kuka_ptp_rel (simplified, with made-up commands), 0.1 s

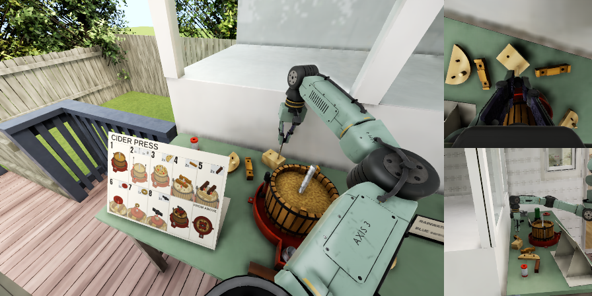R joints 36 102 -82 70 99 -102 20, 836 -4 947, 0 0 -100, 26 -97 0, 13. Torso joints 611. Base. Head 22 40. Camera 235 32 1350, 71 29 -64, 38 -93 0

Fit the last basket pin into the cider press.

PTP_REL {A1 0.24, A2 1.59, A3 -0.02, A4 -0.58, A5 1.41, A6 -0.49, A7 -1.39}
GRIP(6.8)
SET_torso({t1 -1.2})
